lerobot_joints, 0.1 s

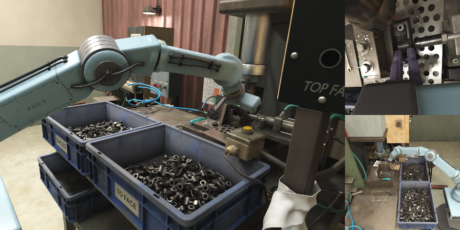R joints 32 56 24 46 -11 50 -37, 812 -251 189, 67 9 -74, 1 -99 -12, 8. Torso joints 403. Base. Camera 125 -666 396, 65 70 -29, 74 -67 4
{"j1.pos": 31.9, "j2.pos": 56.1, "j3.pos": 24.2, "j4.pos": 46.0, "j5.pos": -11.1, "j6.pos": 50.1, "j7.pos": -36.7, "grip.pos": 12, "t1.pos": 402.8, "forward.pos": 0.0, "left.pos": 0.0, "turn_left.pos": 0.0}

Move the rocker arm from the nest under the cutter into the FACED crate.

{"j1.pos": 32.5, "j2.pos": 54.4, "j3.pos": 24.3, "j4.pos": 46.9, "j5.pos": -11.0, "j6.pos": 50.9, "j7.pos": -37.0, "grip.pos": 0, "t1.pos": 403.0, "forward.pos": 0.0, "left.pos": 0.2, "turn_left.pos": 0.0}
